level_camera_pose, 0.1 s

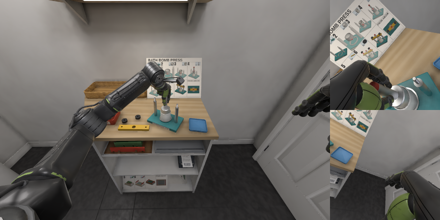R 333 191 192, 0 100 0, 30 0 95, 96, tips 15 -12 123, 21 106 124, 4 106 125, -13 107 122, -28 104 102. L 3 355 547, 0 100 1, -30 1 -95, 12, tips 16 -31 124, 24 -58 125, 6 -59 126, -10 -43 56, -22 -42 51. Camera 494, 0 60 80, 100 0 0
R583548298500600500530500595096t500500500i500500500m500500500r500500500l500500500 L501589387500600501470501405012t500500500i500500500m500500500r500500500l500500500

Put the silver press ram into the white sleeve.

L501590387500600501470501405000t501485495i499506498m500508496
